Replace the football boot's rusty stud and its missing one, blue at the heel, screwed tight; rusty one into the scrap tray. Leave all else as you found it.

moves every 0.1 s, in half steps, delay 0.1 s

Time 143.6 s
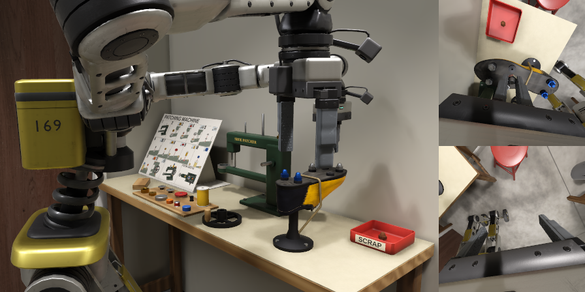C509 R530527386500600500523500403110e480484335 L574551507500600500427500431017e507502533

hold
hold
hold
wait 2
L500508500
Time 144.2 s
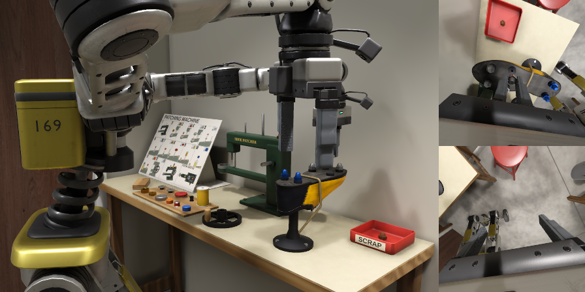C509 R530527386500600500523500403110e480484335 L573552507500600500427500431017e507503533

L500518500
L500528500
L500532500
L500528500
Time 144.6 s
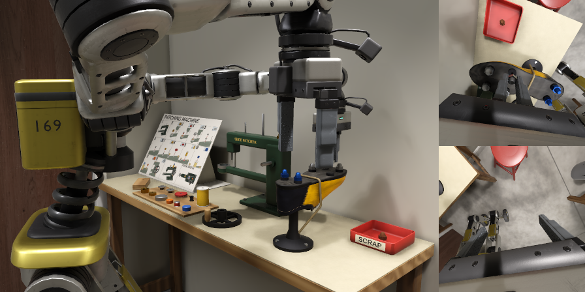C509 R530527386500600500523500403110e480484335 L573557507500600500427500431017e507506533

L500520500
L500516500
L500512500
L500508500
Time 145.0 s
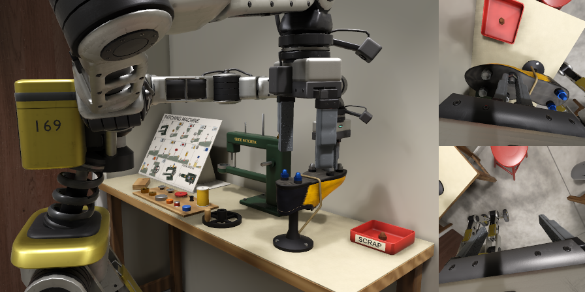C509 R530527386500600500523500403110e480484335 L573561506500600500427499431017e507507534

hold
hold
L502502500500546500500
L502502500500590500500
L502502500500606498500
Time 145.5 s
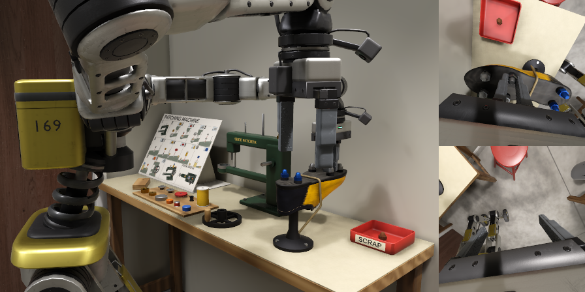C509 R530527386500600500523500403110e480484335 L573561506500600500413500450017e507508533

L502502500500608498500
L502502500500608500500
L502502500500608500500
L502502500500608500500
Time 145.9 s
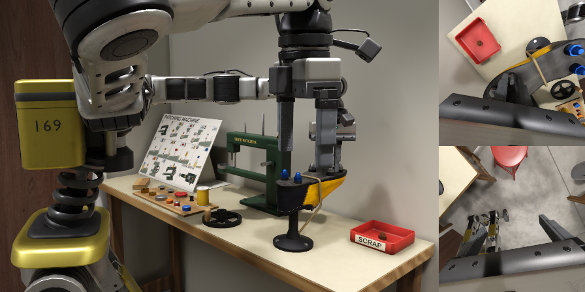C509 R530527386500600500523500403110e480484335 L573561506500600500402500519017e507507533

L502502500500606500500
L502502500500606500500
L502502500500606500500
L502502500500606500500
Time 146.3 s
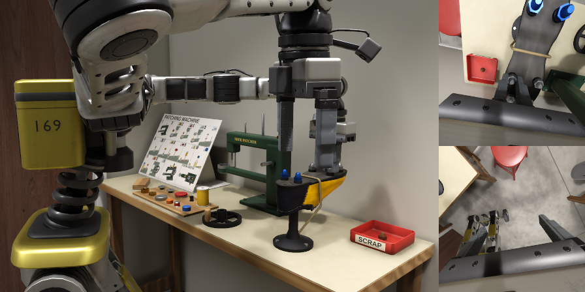C509 R530527386500600500523500403110e480484335 L574561506500600500455500589017e507507533

L502502500500608500500
L502502500500608500500
L502502500500606500500
L502502500500606500500
